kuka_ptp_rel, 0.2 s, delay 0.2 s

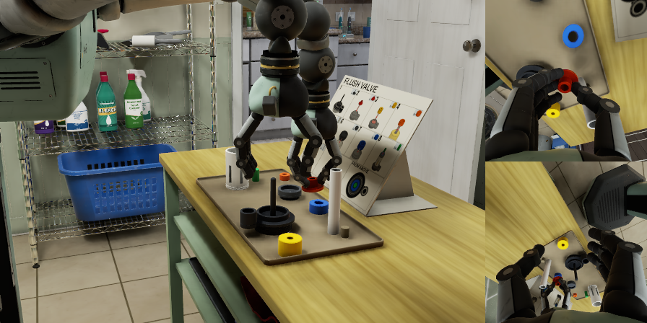R joints 109 41 -103 123 -81 12 8, 437 -168 208, -1 2 -100, -96 28 1, 70, tips 0 -45 145, 23 43 146, 0 43 146, -23 43 146. L joints 99 14 -111 86 -70 9 -37, 558 54 110, 1 -1 -100, 95 -32 2, 17, tips 0 16 144, 23 -13 145, 0 -19 147, -23 -13 145. Torso joints 670. Base. Camera 269 -998 469, 13 95 -29, 99 -13 -1

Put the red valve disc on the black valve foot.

R: PTP_REL {A1 -0.05, A2 -0.02, A3 -0.03, A4 -0.10, A5 0.01, A6 -0.02, A7 -0.09}
R: GRIP(70.5)
L: PTP_REL {A1 2.89, A2 1.18, A3 0.93, A4 8.05, A5 0.23, A6 0.24, A7 -6.00}
L: GRIP(2.5)
